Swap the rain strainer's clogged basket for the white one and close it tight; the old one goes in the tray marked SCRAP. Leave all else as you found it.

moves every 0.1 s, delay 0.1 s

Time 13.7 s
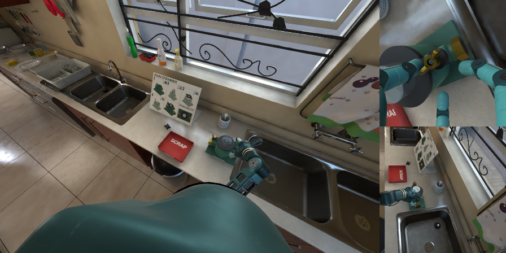C554 R567671329501591542498542409051t500465653i529517652m471517652e518650251

Rt500503500
hold
hold
R501500495
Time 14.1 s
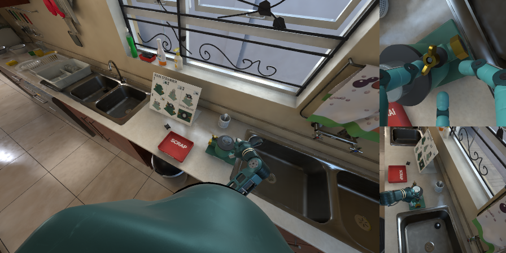C554 R567671329501591542498542409050t500467653i529517652m471517652e517650251

R501498491
R501490493
R501482499499500500500
R502480506493502500500
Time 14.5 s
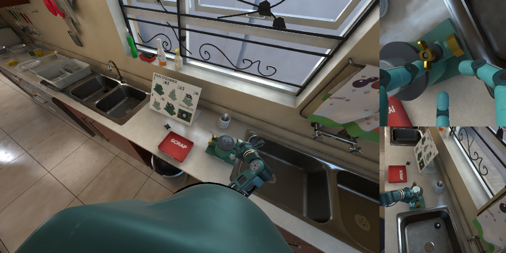C553 R567667327501591542498542409050t500467653i529517652m471517652e518650251

R504482511488503501500
R505484514485504501500
R506487514484504501500
R505492514484504501500
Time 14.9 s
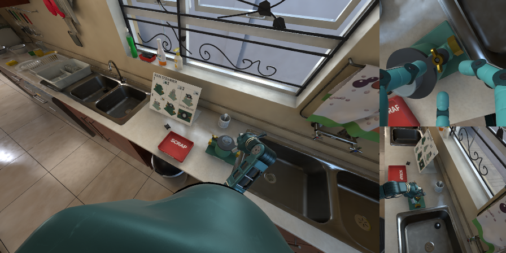C554 R570660331501598520492520402050t500467653i529517652m471517652e527645263

R505496513485505501500
R504502513486504501500
R504507511488503501500
R502506507492502500500
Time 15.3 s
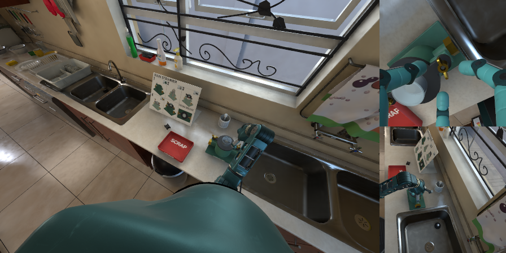C554 R571662336500600500487500401050t500467653i529517652m471517652e533639274

hold
hold
hold
hold
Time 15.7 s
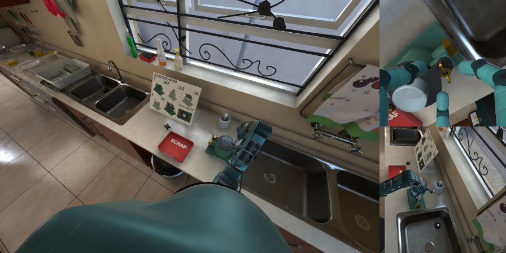C554 R571662336500600499486499401050t500467653i529517652m471517652e533638276

R501506500501503500500t500503500i498499500m502499500
R501512500501506500500t500505500i496497500m504498500
R500514499500506500500t500505500m504498500
R499511499500505500500t500505500i496497500m504498500
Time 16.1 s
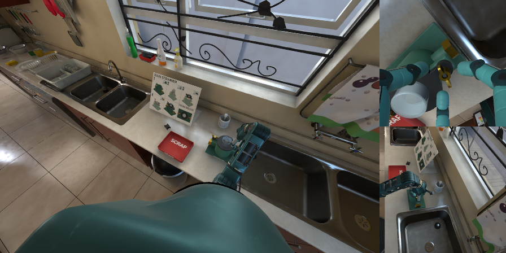C554 R571666336500600500479500402041t500472653i525515652m475515652e531640274

R499507499t500505500i496497500m504498500
Rt500505500i496497500m504498500
Rt500505500i496497500m504498500
Rt500505500i496497500m504497500
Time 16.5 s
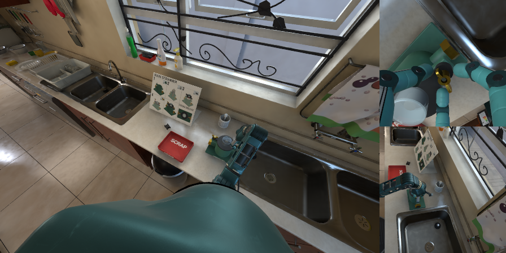C554 R571667336500600500478500403030t500478653i520512653m479512652e531640273

Rt500505500i496497500m504497500
Rt500505500i495497500m504497500
R500500500500501500500t500505500i495497500m504497500
Rt500505500i495497500m505497500
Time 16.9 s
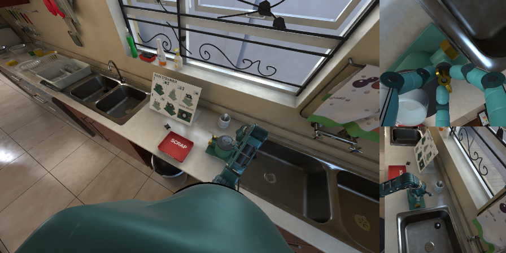C554 R571667336500600500477500403019t500484653i516509653m483510653e530640273

R500500500500500500500t500505500i495497500m505497500
Rt500500499i500500499m505497500
Ri500500499m506497499
R500500500m506496499
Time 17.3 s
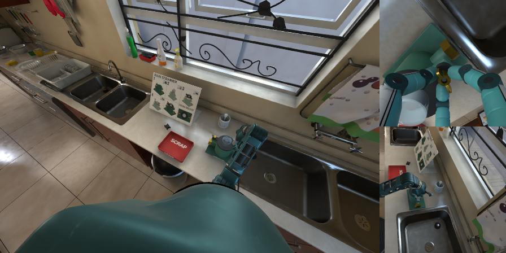C554 R571667336500600500477500403015t500485652i515509653m487507654e531640273

R500498500t500501500i497498499m503498499
R500491500t500506498i491495496m509495495
R499485498t500511495i485491492m514492491
R490484490500498500500t500511494i484491491m515491490
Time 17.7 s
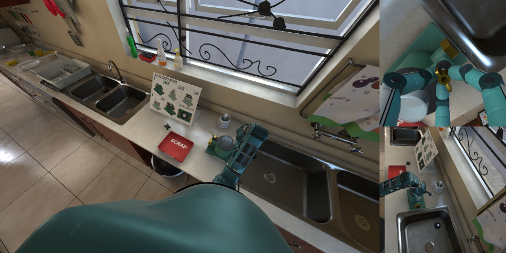C554 R571664335500600500477500403012t500486652i515508653m489506653e531640274

R480488480500496500500t500508496i487493493m511493493
R470495470500495500500t500509496i487492493m512493493
R464502464500494500500t500510496i485491492m513492492
R464513463499492501500t500511495i483490491m515492491
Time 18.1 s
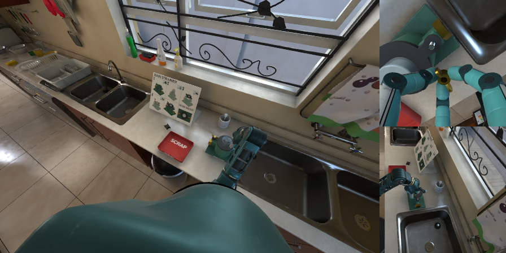C554 R560661325501600501484501401012t500486652i514508653m490506652e524645266

R467524467499492501500t500512494i483490490m515491490
R473536473499492501500
R478543478500492500500t500508496i488493493m511494494
R481547481500493500500m510494494
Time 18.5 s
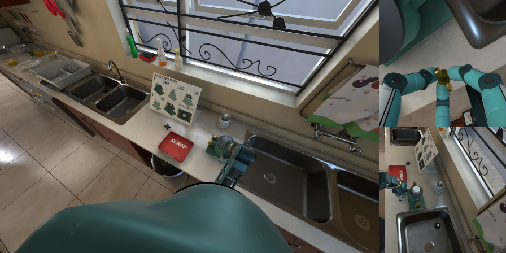C554 R548675313500600500496500400011t500486652i514508653m490506652e512651250

R484548483500494501500
R487545487500495501500
R491540491500496500500t500510495i486492492m512493493
R495529495t500511494i484491491m514492492
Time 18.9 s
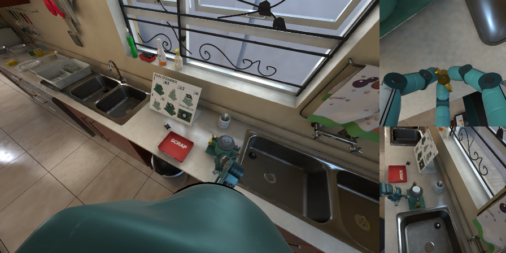C554 R542695307500600500504500400012t500487652i514508652m489506652e503652239

R499519498t500512494i483490490m515491491
R500509500
Rt500508496i487493493m510494494
Rt500509496m511494494
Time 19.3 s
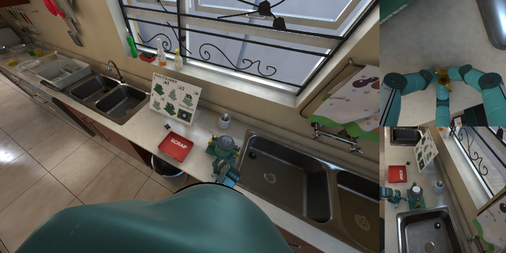C554 R542699307500600500504500400011t500487652i514508652m490506652e502651238

Rt500508496m510494494
Rt500507497i491494495m508496496
R500501500t500502499i497498499m503499499
Rt500499500i501500500m499500500
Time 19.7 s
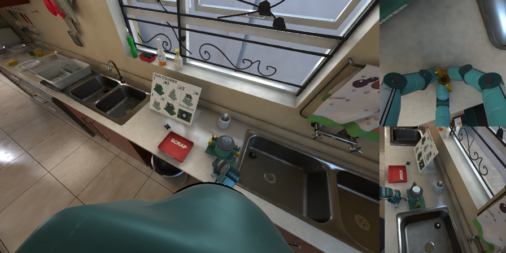C554 R542699307500600500504500400013t500486652i515508653m489506653e502651238

R500502500t500499500m499501500
Rt500498500i502501500m498501500
Rt500498500i502501500m497501500
Rt500494500i505503500m493504500
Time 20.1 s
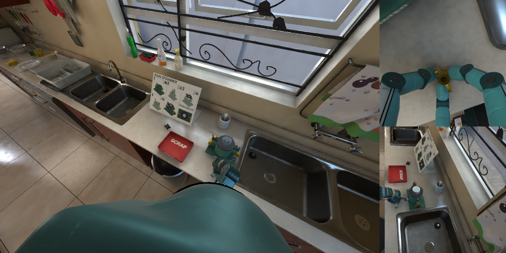C554 R542699307500600500504500400015t500484652i516509652m488507652e502651238

Rt500487500i512507500m486508500
R500499500t500479500i518510500m479512500
R500489500t500479500i518510500m480512500
R500477501500499499500t500490500i510506500m490506500
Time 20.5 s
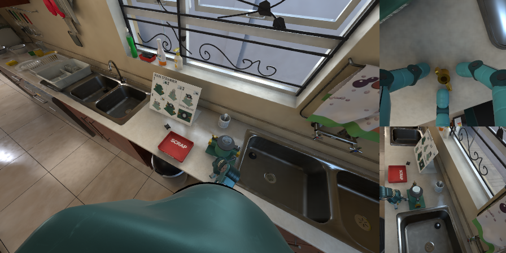C554 R542696307500600500504500400060t500462652i533519652m467519652e502651238

R500465506500495497500t500501500i499500500m500500501
R498459511499491495500t500505501i495497501m505497501
R497456516499488493500t500505500
R497455519499486492500t500502500
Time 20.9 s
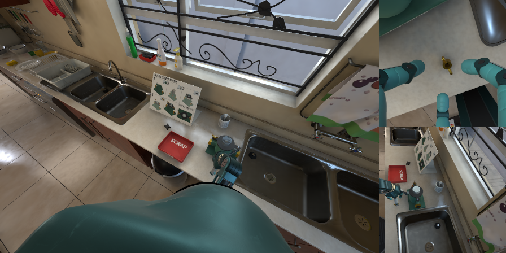C554 R541679312509600500518499402052t500466652i530517653m470517653e506651244

R496456521499484492500t500501500
R496460523499484491500
R496465527499485491500
R495471530499485492500
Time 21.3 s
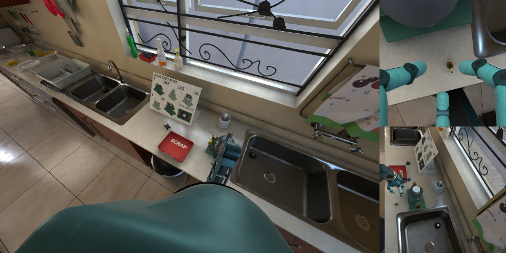C554 R540664321520598502537495407051t500467652i529517653m471517653e513649258

R494480534499485492500
R494488537499486492500
R494496538499487493500
R494501537500488493500
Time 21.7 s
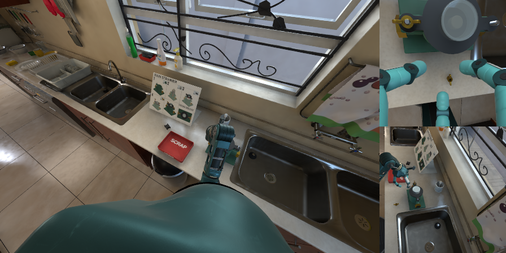C554 R538658338532595506556486418051t500467652i529517653m471517653e514645271

R494507538500487493500
R494513537500486492500
R495516528500488493500
R497517517500492495500
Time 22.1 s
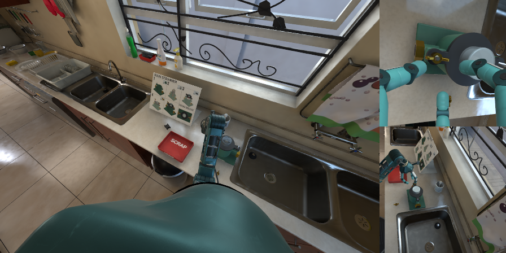C554 R536663351540591511567479429051t500467652i529517653m471517653e513642278

R499511508501496498500
hold
hold
hold
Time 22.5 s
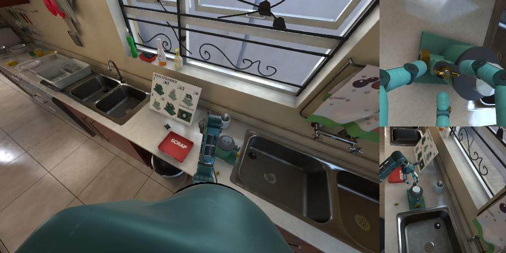C554 R536665353541591513569479430051t500467652i529517653m471517653e512643278

R499506501
R498513502
R498516501
R498514501
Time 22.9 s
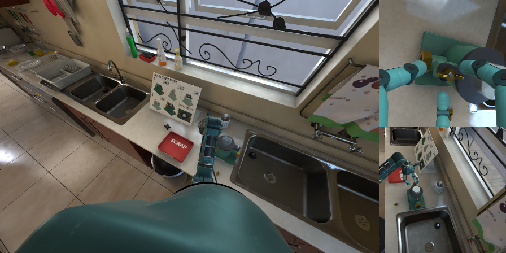C554 R535670353540591512568479430051t500467652i529517653m471517653e512643276

R495508503
R491502506
R489500506
R488500504
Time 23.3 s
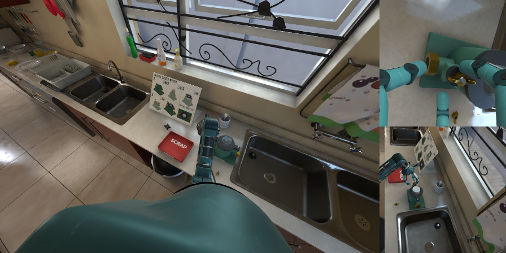C554 R532672355540591513568479430051t500467652i529517653m471517653e510643276

R489499500
R490499496
R493500491
R495500489
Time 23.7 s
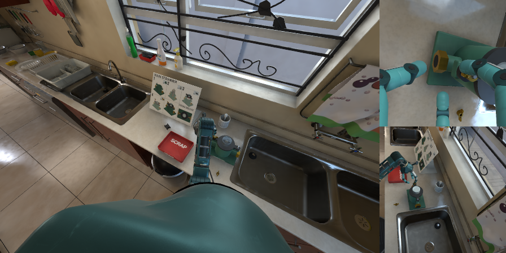C554 R528671353540591513569480430052t500467652i531518653m471517653e509644275

R498500486i497498499
R502500483
R507501482499501500500i497498499
R511500485
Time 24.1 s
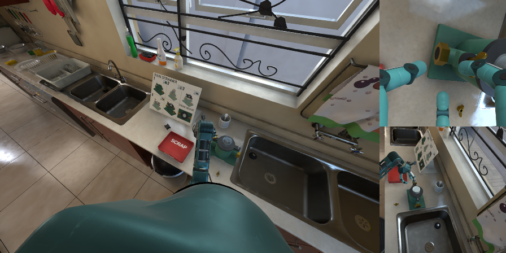C554 R529671348541590513569479431049t500467652i527515652m471517653e509646271

R513500489
R514501495i502501500
R512502501i503502501
R512501505i504503501
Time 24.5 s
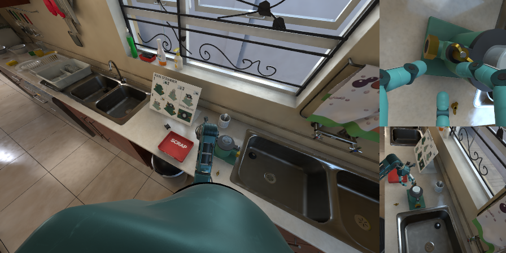C554 R533671347541591513569479431047t500467652i525514651m471517653e510646270

R510500509i505503502
R507500511i506503502
R504500514i506504502
R500500516i506503501
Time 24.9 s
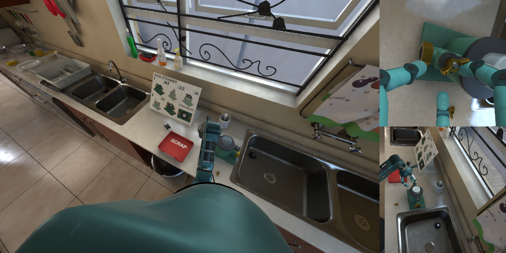C553 R535671351540591512568479430050t500467652i529517653m471517653e511645274

R495500515
R491500513
R489499509
R488499504i498499500
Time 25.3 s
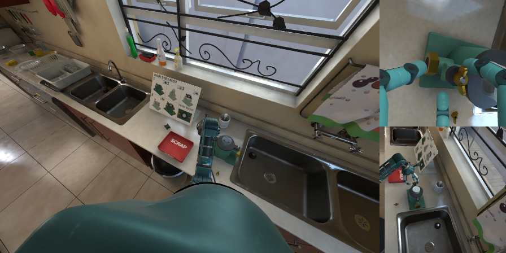C554 R532671355540591512568479430054t500467652i534520653m471517653e510643277

R489499499i497498500
R489499496i495497499
R491500492i494496499
R493500489i492496498
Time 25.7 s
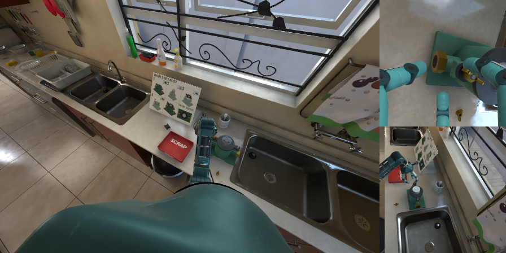C554 R528671353540591513569479431054t500467652i534520654m471517653e509644275

R497500486i492495498
R501501483i491495497
R507501482i493496498
R511500484
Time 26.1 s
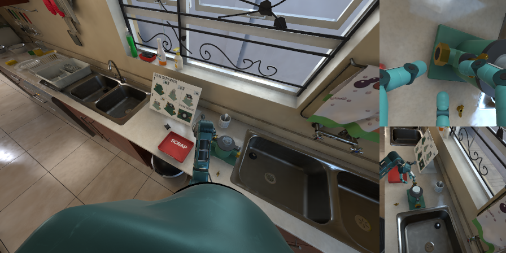C554 R528671349540590513569479431048t500467652i526515651m471517653e509646271

R513500489i499499500
R514501495i502501501
R513502501i504502501
R512501505i505503502
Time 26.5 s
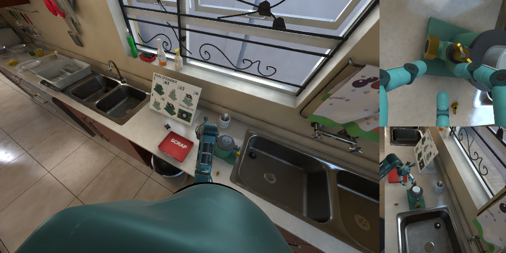C554 R533671347541591513569479431046t500467652i523514651m471517653e510646270

R510501508i506504502
R508500510i507504502
R505500514i508505502
R500500517i509505503
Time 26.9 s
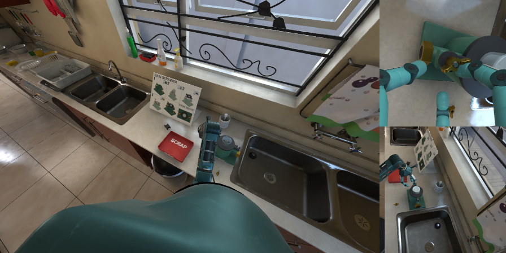C553 R535671351540591512568479430050t500467652i529517652m471517653e511645274

R495500517
R491500514
R489499509
R489499504i498499499
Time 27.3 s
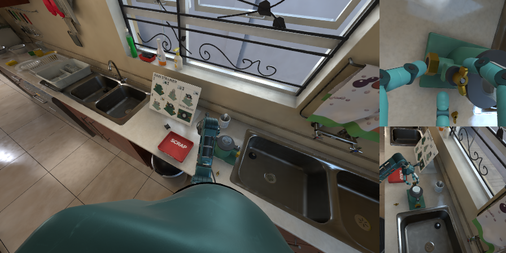C554 R532671355541591512568479430055t500467652i535520654m471517653e510643277

Ri496498499
R497500500i495497498
R499500500i495497498
Ri494497498
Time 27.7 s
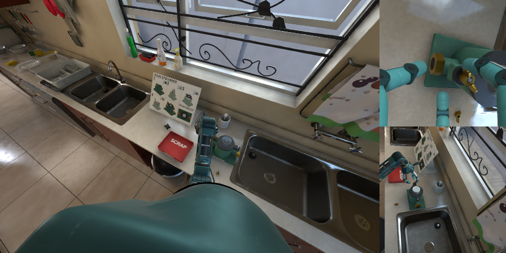C554 R531671356540591513569479430053t500467652i532519653m471517653e510643277

hold
R498500499i494497499
R495500497
R492500494i494497499
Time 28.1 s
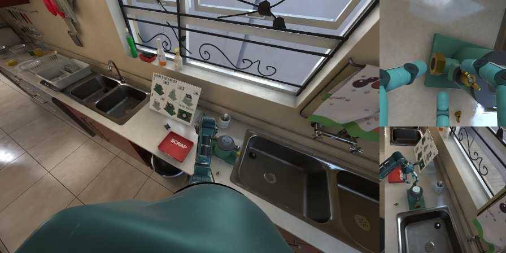C554 R530671355540591513569479430052t500467652i531518653m471517653e509643277

R492500491
R494500488i494497498
R498500486
R502500485
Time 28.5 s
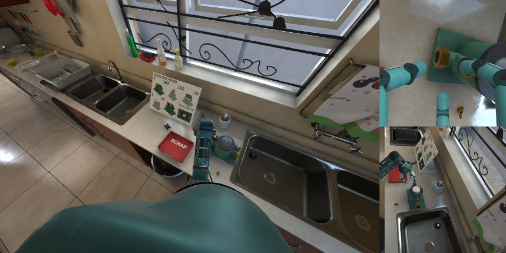C554 R528671351540591513569479431049t500467652i528516652m471517653e509645273

R506499486
R509500488i498499500
R512500491i500500501
R514500496i502501501
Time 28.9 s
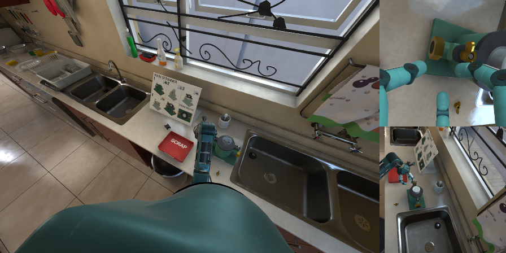C554 R530671347540591513569479431046t500467652i523513651m471517653e509646270

R514501501i504502502
R513501505i506503502
R511500509i507504502
R508499512i507504502
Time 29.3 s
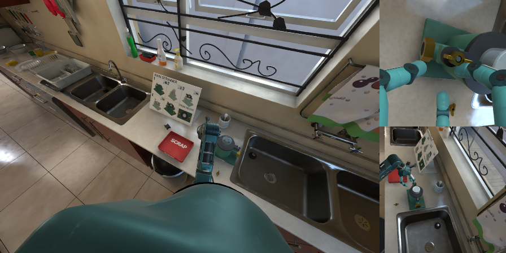C553 R535671349540591512569479431047t500467652i525514652m471517653e511645272

R504499514i508504502
R499499516i507504502
R494499516i505503501
R491499513
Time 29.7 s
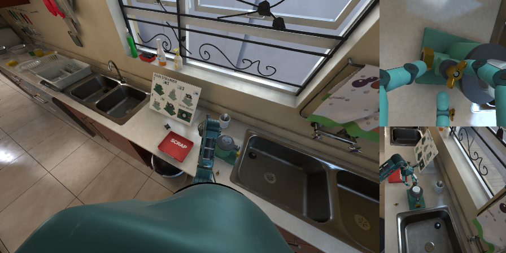C553 R534671353540591512568479430053t500467652i532519654m471517653e511644276

R489499509
R489500505i498499499
R489500500i496498499
R489499496i494497498
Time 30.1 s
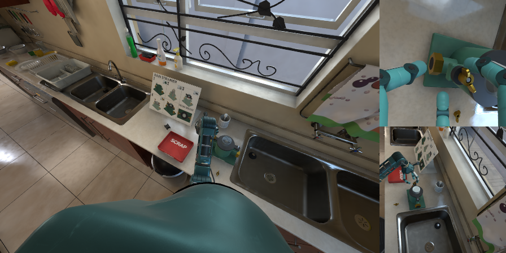C554 R530671355540591513569479430055t500467652i535520654m471517653e509643277

R491500491i493496498
R494500488i492495498
R498500486i492495498
R502500484i492495498
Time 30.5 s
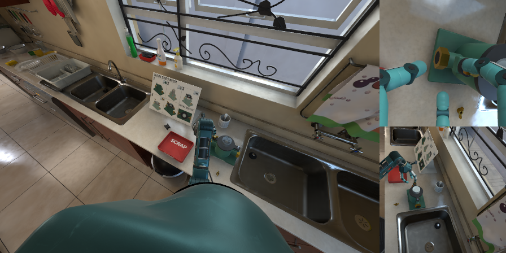C554 R527670351540590514570479431051t500467652i530517652m471517653e509645273

R507501482
R511500485
R513500490i499500500
R513500496i502501501
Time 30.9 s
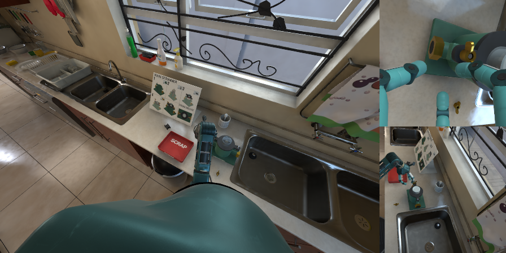C553 R531670347540591513569479431046t500467652i523513651m471517653e509646271

R513501501i504502501
R512501505i505503502
R510501509i507504502
R507500511i507504502
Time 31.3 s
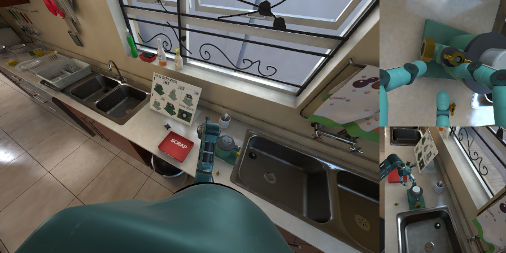C553 R535670349541591512569479430047t500467652i524514651m471517653e511645272

R504500514i508505502
R500499517i508505502
R495500517i505503501
R491500514
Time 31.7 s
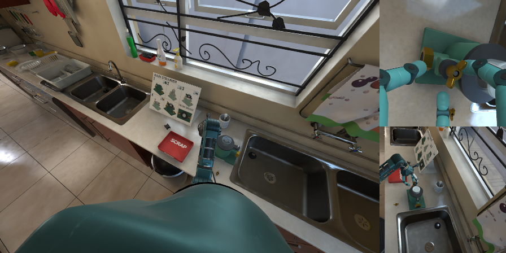C554 R534671354540591512568479430053t500467652i533519653m471517653e511644276

R489499509
R488499503i498499500
R489499499i496498500
R490500497i495497499
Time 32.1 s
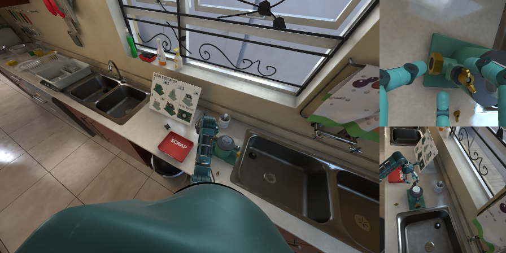C554 R530670355540591513569479430055t500467652i535520654m471517653e509643277

R493500497i493496499
Ri492496498
Ri492495498
Ri491495497
